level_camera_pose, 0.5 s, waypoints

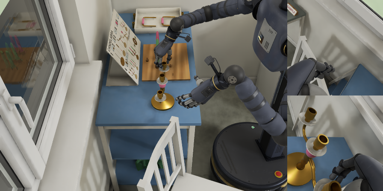R 43 1146 1349, 0 100 2, -78 1 -63, 33, tips 15 22 124, 24 71 125, 7 71 126, -9 40 63, -21 39 58. L 122 938 942, -39 55 74, 64 -42 65, 96, tips 15 12 123, 21 -106 124, 4 -106 125, -13 -107 122, -28 -104 102. Base. Camera 1332, -4 72 70, 100 6 0
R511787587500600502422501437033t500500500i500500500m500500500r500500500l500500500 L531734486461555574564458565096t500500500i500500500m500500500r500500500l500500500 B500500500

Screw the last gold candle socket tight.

R511786587500600500436500423022t501501500i500490500m500489500r499501502l500499502 L531735485
